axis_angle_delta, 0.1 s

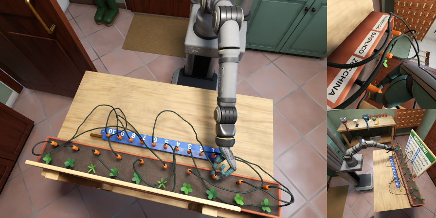R 754 110 135, 69 -45 -57, 53 85 -3, 3, tips 14 28 104, 13 49 106, 6 38 53. Base. Camera 871 -19 892, -40 -13 -91, -21 98 -4

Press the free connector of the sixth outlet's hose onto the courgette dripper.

position: -0.2 -0.3 -1.6; rotation: 0.88 -0.47 0.00 3.8; gripper: 0.0; thumb: 0.2 1.8 -0.7; index: 0.3 -1.9 -0.8; middle: 0.0 0.0 0.0
base: 0.0 0.0 0.0
